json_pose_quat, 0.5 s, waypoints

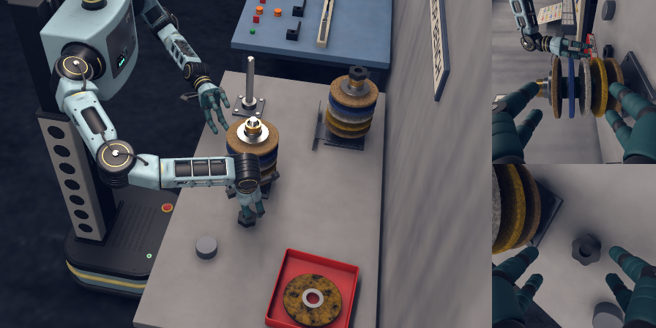R 538 -285 96, -5 34 -94, 56 -77 -30, 80, tips 19 -48 131, 19 48 131, -19 48 131, -19 -47 131. L 408 -29 156, 56 -83 -6, -3 5 -100, 79, tips 19 48 131, 19 -47 131, -19 -47 131, -19 48 131. Base. Camera 702 -1256 1291, -12 68 -73, 98 19 2
{"right": {"position": [0.538, -0.285, 0.096], "rotation": [0.170, -0.941, -0.292, -0.028], "gripper": 0.080, "thumb": [0.019, -0.048, 0.131], "index": [0.019, 0.048, 0.131], "middle": [-0.019, 0.048, 0.131], "ring": [-0.019, -0.047, 0.131]}, "left": {"position": [0.408, -0.029, 0.156], "rotation": [0.202, -0.213, 0.694, -0.657], "gripper": 0.079, "thumb": [0.019, 0.048, 0.131], "index": [0.019, -0.047, 0.131], "middle": [-0.019, -0.047, 0.131], "ring": [-0.019, 0.048, 0.131]}, "base": [0.000, 0.000, 0.000]}

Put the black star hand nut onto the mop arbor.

{"right": {"position": [0.541, -0.283, 0.073], "rotation": [0.009, -0.923, -0.386, 0.000], "middle": [-0.019, 0.047, 0.131], "ring": [-0.019, -0.048, 0.131]}, "left": {"rotation": [0.201, -0.214, 0.694, -0.658], "gripper": 0.080, "middle": [-0.019, -0.048, 0.131]}}
